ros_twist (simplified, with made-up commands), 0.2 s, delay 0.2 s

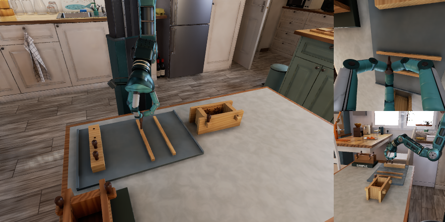R 439 -291 137, 25 -20 -95, -61 73 -32, 12, tips 0 -14 135, 12 7 136, -12 7 136. Base. Camera 899 -566 534, -62 53 -57, 64 77 2

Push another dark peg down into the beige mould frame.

twist: {linear: {x: 0.122, y: 0.197, z: 0.021}, angular: {x: -0.06, y: -0.09, z: 0.50}}
gripper: {position: 0.000}
thumb: {thumb_x: 0.000, thumb_y: 0.000, thumb_z: 0.000}
index: {index_x: 0.000, index_y: 0.000, index_z: 0.000}
middle: {middle_x: 0.000, middle_y: 0.000, middle_z: 0.000}
cmd_vel: {linear: {x: 0.000, y: 0.000}, angular: {z: 0.00}}
